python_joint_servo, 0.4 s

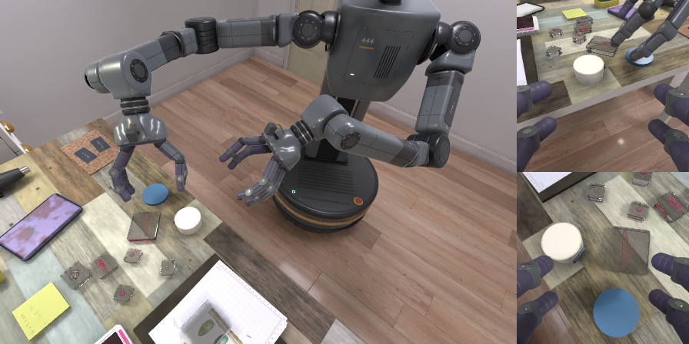R joints 21 83 -10 80 -80 71 -123, 667 -557 79, 51 23 -83, 39 -92 -1, 104, tips 22 -61 176, 22 61 176, -22 62 176, -22 -62 176. L joints 49 -3 -50 89 -145 60 -85, 606 -362 84, 46 -73 -50, -84 -54 0, 108, tips 22 63 176, 22 -64 176, -22 -63 176, -22 63 176. Torso joints 398. Camera 1015 -267 609, -64 -7 -77, -15 99 4
right.servo_j([0.363, 1.449, -0.177, 1.390, -1.389, 1.237, -2.155])
right.gripper.move(0.104)
right.move_thumb(0.022, -0.061, 0.176)
right.move_index(0.022, 0.061, 0.176)
right.move_middle(-0.022, 0.062, 0.176)
right.move_ring(-0.022, -0.062, 0.176)
left.servo_j([0.855, -0.050, -0.877, 1.556, -2.525, 1.053, -1.489])
left.gripper.move(0.108)
left.move_thumb(0.022, 0.063, 0.176)
left.move_index(0.022, -0.064, 0.176)
left.move_middle(-0.022, -0.063, 0.176)
left.move_ring(-0.022, 0.063, 0.176)
torso.move(0.398)

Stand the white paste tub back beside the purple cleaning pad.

right.servo_j([0.527, 1.267, -0.227, 1.324, -1.396, 1.338, -2.403])
right.gripper.move(0.081)
right.move_thumb(0.022, -0.050, 0.176)
right.move_index(0.022, 0.049, 0.176)
right.move_middle(-0.022, 0.050, 0.176)
right.move_ring(-0.022, -0.050, 0.176)
